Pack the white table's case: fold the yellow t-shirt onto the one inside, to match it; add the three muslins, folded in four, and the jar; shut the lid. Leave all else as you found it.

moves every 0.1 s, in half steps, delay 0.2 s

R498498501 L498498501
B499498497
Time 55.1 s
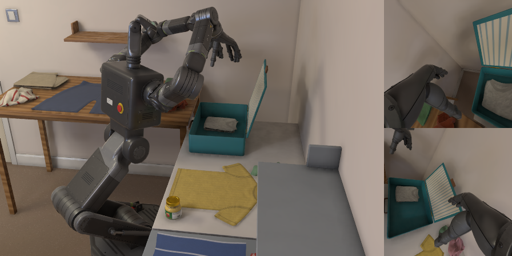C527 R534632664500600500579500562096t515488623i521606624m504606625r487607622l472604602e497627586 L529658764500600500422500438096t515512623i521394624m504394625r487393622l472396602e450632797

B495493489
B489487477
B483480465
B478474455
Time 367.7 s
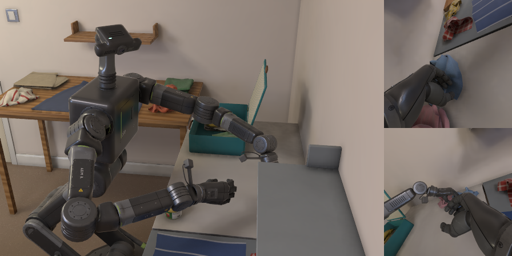C527 R527705548522534591597500476030t515524624i521569625m504569625r487570622l473571609e422686475 L577737561505600502465500594019t515470624i521435626m504436625r487434622l472433609e516676639

L499502503499496498500
L497506503
L497508503
L499512503
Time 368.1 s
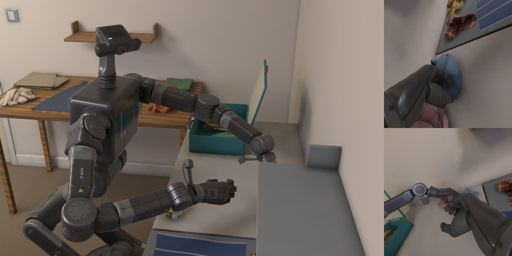C527 R527705548522534591597500476030t515524624i521569625m504569625r487570622l473571609e422686475 L577737561506600502461500592024t515472624i521434625m504434625r488433622l472431609e517674641

L499514503
hold
hold
hold
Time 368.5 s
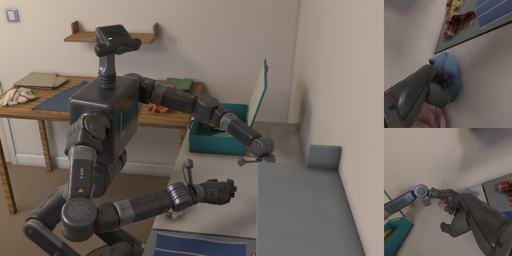C527 R527705548522534591597500476030t515524624i521569625m504569625r487570622l473571609e422686475 L577739561507600502461500592024t515473624i521434625m504434625r488433622l472431609e516676641

L498504501t500497500i500502500m500503500r500503500l500503500
L499504498t500495500i500504500m500505500r500505500l500505500
L499504498r500505500
L499504498t500495500i500504500m500505500r500505500l500505500
L499504498t500496500i500504500m500505500r500505500l500505500
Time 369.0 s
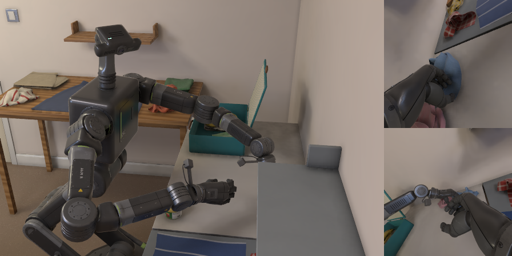C527 R527705548522534591597500476030t515524624i521569625m504569625r487570622l473571609e422686475 L577739561507600502461501592020t515471624i521435625m504436625r488436622l472434609e516676640

L499504498t500496500i500504500m500505500r500505500l500505500
L499504498t501495500i500504500m500505500r500505500l500505500
L499504498t501495500i500504500m500505500r500505500l500505500
Lt501495500i500504500m500505500r500505500l500505500
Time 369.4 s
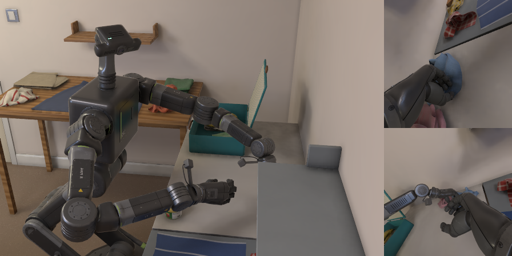C527 R527705548522534591597500476030t515524624i521569625m504569625r487570622l473571609e422686475 L577739560507600502461500592010t514467624i521440625m504442625r487442622l472440609e515676638

Lt501494500i500505500m500506500r500505500l500505500
Lt500494500i500505500m500506500r500505500l501505500
Lt500492500i500505500r500505500l501505500
Lt501491499i500506499
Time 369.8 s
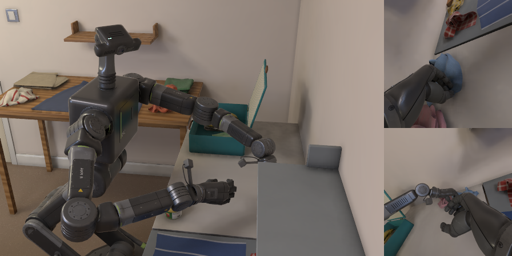C527 R527705548522534591597500476030t515524624i521569625m504569625r487570622l473571609e422686475 L577739560507600503461500592001t514463625i521445625m504449626r487448622l472446609e515676637

Lt501496499i500506499
Lt502478492i499510496m501508496
Lt504464484i498516493m502512494
Lt506454475i497521489m502514492
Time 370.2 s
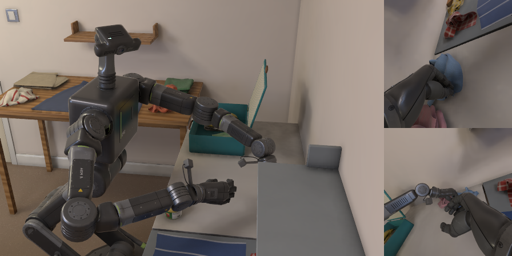C527 R527705548522534591597500476030t515524624i521569625m504569625r487570622l473571609e423686475 L577739560507600503461500592000t515461626i521450625m503450627r487453622l473451609e515676637

hold
hold
hold
hold
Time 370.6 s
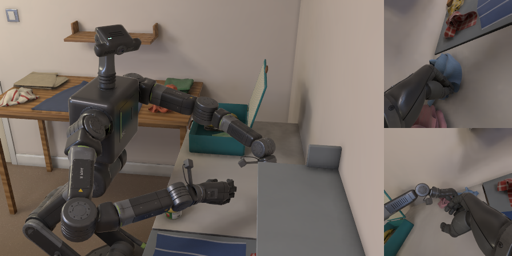C527 R527705548522534591597500476030t515524624i521569625m504569625r487570622l473571609e423686475 L578739560507600503461500592000t515457625i522452625m505449627r487453622l473451609e515676637

L493492505
L493480509
L494468511
L493462514
L490460513
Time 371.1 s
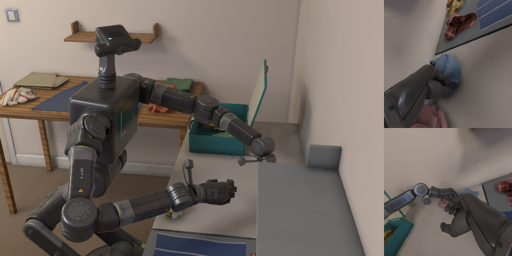C527 R527705548522534591597500476030t515524624i521569625m504569625r487570622l473571609e422686475 L577737560507600503461500592000t514452624i522450626m505451626r487453622l473451609e516675639

L492464512
L494476507
Lt501505501i499500500m499498499r500496500l500496500
L499496503
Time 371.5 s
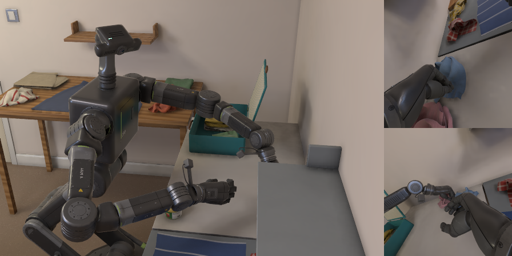C527 R527705548522534591597500476030t515524624i521569625m504569625r487570622l473571609e422686475 L576731562507600503461500592000t514452624i522450626m505451626r487453622l473451609e518671645

Lt501503500
Li499502499
Lt501495498i499503499m500501499
Lt501493497m500502499
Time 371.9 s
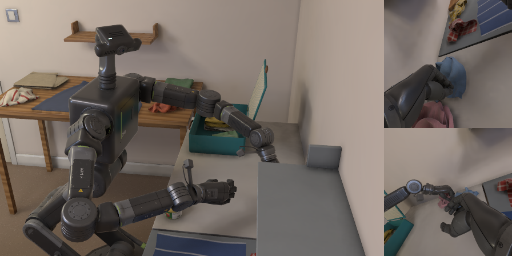C527 R527705548522534591597500476030t515524624i521569625m504569625r487570622l473571609e422686475 L576730563506600503461500592000t514458625i522449626m504449626r487449622l473447609e518671645

Lt501497499i500502500m500501500
hold
Li500501499
Lt501498499
Li500499500
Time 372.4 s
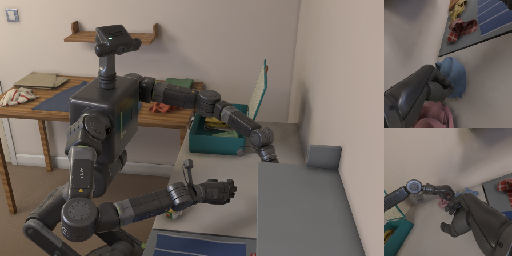C527 R527705548522534591597500476030t515524624i521569625m504569625r487570622l473571609e422686475 L576730563506600503461500592000t513458625i521450626m504450626r487449622l473447609e518671645

Lt501498499
Lt501497499
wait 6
Lt501497499
hold
hold
hold
hold
Li501497501
hold
hold
Li500499500
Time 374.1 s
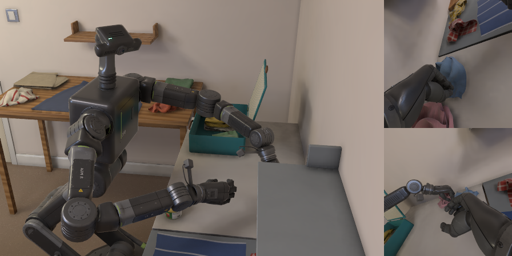C527 R527705548522534591597500476030t515524624i521569625m504569625r487570622l473571609e422686475 L576730563506600503461500592000t513459624i522451625m504450626r487449622l473447609e518671645

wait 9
Li501497501
hold
hold
Li500499500
hold
hold
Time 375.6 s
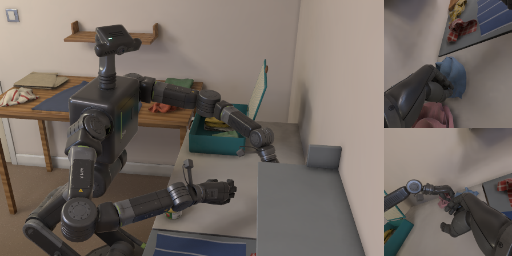C527 R527705548522534591597500476030t515524624i521569625m504569625r487570622l473571609e422686475 L576730563506600503461500592000t514459624i522451625m504450626r487449622l473447609e518671645

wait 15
L498498501498486501500t500498499i501497501
L497498499499472503500t500502499i501494501m500496500r500496500l499496500
L497500499497464503500t500510500i502488501m500491501r500492500l498490501e504480500
L497502499498464501500t500516500i501483500m500487500r500488500l499486500
L498504501498464501500t501514500i500483500m500488499r500486500l500490500
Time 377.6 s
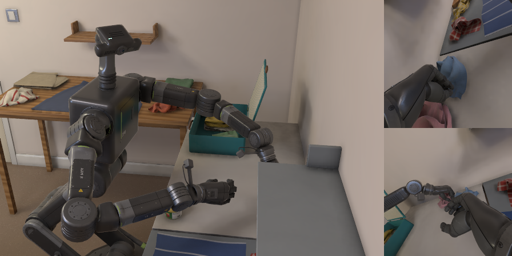C527 R527705548522534591597500476030t515524624i521569625m504569625r487570622l473571609e422686475 L576730562505600503453500588000t513460624i522450626m504449625r487448622l473446609e518670646

L497504499496462501500i499490499m500491499l501492500
L497504499497462503500t501503500
L498506501497462503500i499500499l501497500
L498506501499464503500t500499500i499500500
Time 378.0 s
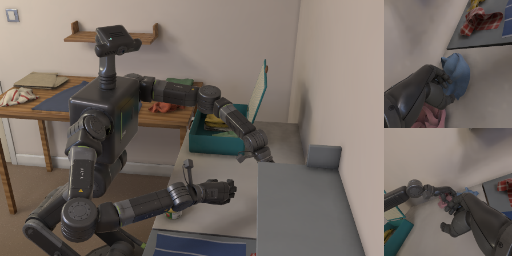C527 R527705548522534591597500476030t515524624i521569625m504569625r487570622l473571609e422686475 L576731562504600502433501574027t514475624i523431626m504435625r487433622l472432610e519667646

L498510501498462501500
L498508501498462501500
L496510501496464501500t501499501i499501500e495498476
L499510503497468503500
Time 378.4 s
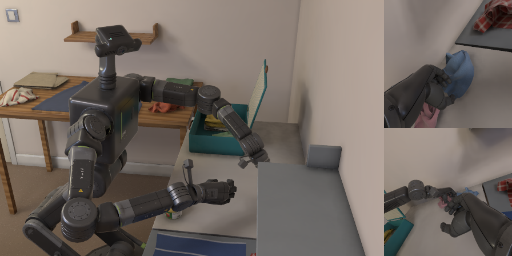C527 R527705548522534591597500476030t515524624i521569625m504569625r487570622l473571609e422686475 L576733561502600502417500555028t514475624i522431625m504433625r487432622l473430610e518666643

L499510503499474503500i500501500
L499514503501484502500
L499516503500494500500
L496518501
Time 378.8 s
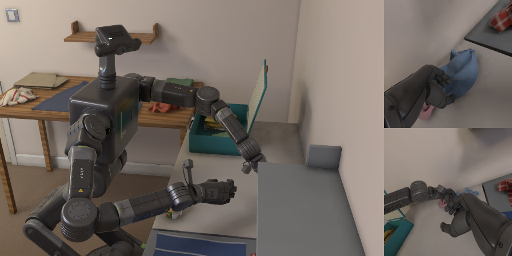C527 R527705548522534591597500476030t515524624i521569625m504569625r487570622l473571609e422686475 L575736561500600500406500535027t515474625i521432625m504433625r487432622l473429610e517666639

L499516503
L499510503
hold
hold
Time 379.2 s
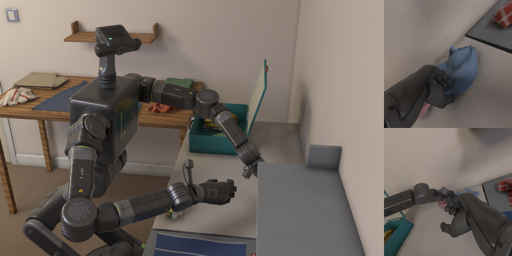C527 R527705548522534591597500476030t515524624i521569625m504569625r487570622l473571609e422686475 L575739561500600500406499533027t515474625i521432625m504433625r487432622l473429610e517669637

hold
L501502502t500494499i500505500m500504500r500505500l500505500
L503502501
L503502501t500495500i500505500m500504500r500506500l500505500
L501502502t500497500i500505500m500504500r500506500l500506500
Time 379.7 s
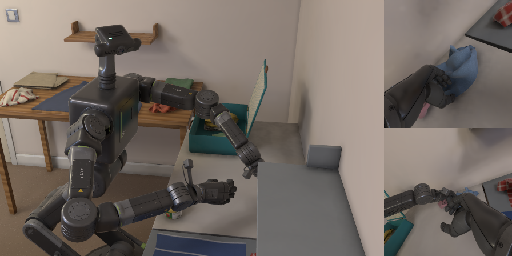C527 R527705548522534591597500476030t515524624i521569625m504569625r487570622l473571609e422686475 L576739561500600500406500533021t515471624i521435625m504435625r487434622l473432610e516669637

L503502501t500497500i500505500m500504500r500506500l500506500
L502502499t500496500i500505500m500504500r500506500l500506500
L502502499t500496500i500505500m500504500r500506500l500506500e495514493
L501502502t500496500i500505500m500504500r500506500l500506500e498518494
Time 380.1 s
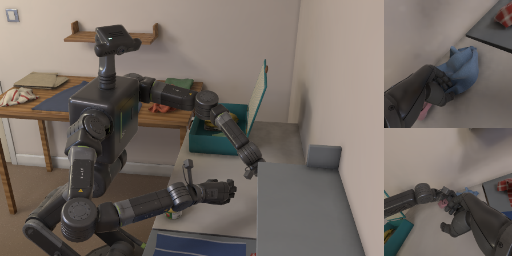C527 R527705548522534591597500476030t515524624i521569625m504569625r487570622l473571609e422686475 L577739561500600500406500533011t515467624i521441625m504440625r487442622l472439610e516669636

L503502501t500496500i500505500m500505500r500506500l500506499e496518495
L503502501t500496500i500505500m500505500r500506500l500506499e496514495
Lt500495500i500505499m500505500r500505499l500505500
Lt500494500i500506499m500505500
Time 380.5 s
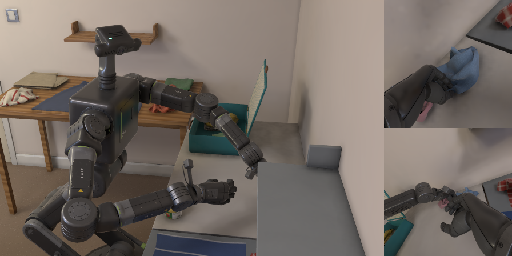C527 R527705548522534591597500476030t515524624i521569625m504569625r487570622l473571609e422686475 L578739560500600500406500533002t515463625i521447626m504445625r487449622l472447609e516672636

Lt500493500m500505500
Lt500495499i499502500m500501500
Lt502480492i498510496m500504498
Lt504465483i497519491m501508495
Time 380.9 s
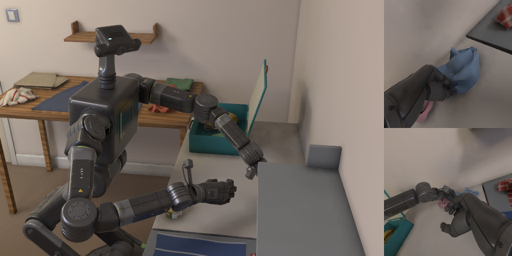C527 R527705548522534591597500476030t515524624i521569625m504569625r487570622l473571609e422686475 L578739560500600500406500533000t515461626i522449626m504451626r487453621l472451609e515672635

Lt506456475i497524488m501511494
Li497523488
hold
hold
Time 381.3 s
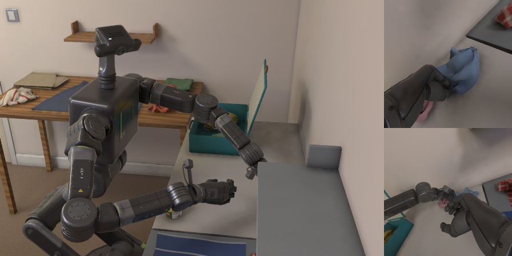C527 R527705548522534591597500476030t515524624i521569625m504569625r487570622l473571609e423686475 L578739560500600500406500533000t515460625i522450626m507451626r487453621l472451609e515672635

hold
L497486503
L496468506
L495450509
L490442513
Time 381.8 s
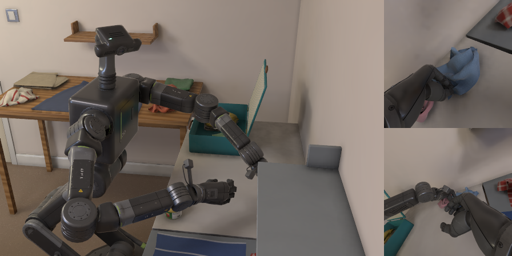C527 R527705548522534591597500476030t515524624i521569625m504569625r487570622l473571609e423686475 L578738560500600500406499533000t515460625i522449626m508450626r487453621l472451609e515672635

L488436518499498498500
L485432521499494496500
L483424526499494496500e511452539
L479420532499494496500e511448543
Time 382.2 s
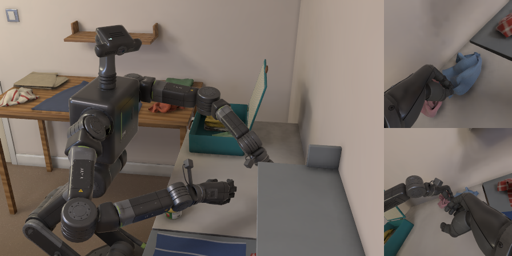C527 R527705548522534591597500476030t515524624i521569625m504569625r487570622l473571609e422686475 L576727563501600500405501532000t515460625i522449626m508450626r487453621l472451609e518666641

L476414538499494498500e508446546
L473416541499492498500e504452548
L474414543499492496500e502450547
L472416542499492496500
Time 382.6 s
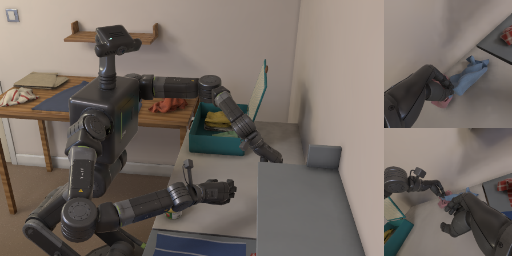C527 R527705548522534591597500476030t515524624i521569625m504569625r487570622l473571609e422686475 L572712569503600499404503528000t515460625i522449626m508450626r487453621l472451609e520657650

L470420544500492496500
L470420544500490496500
L470422549500490496500
L468422550499488496500e489454543
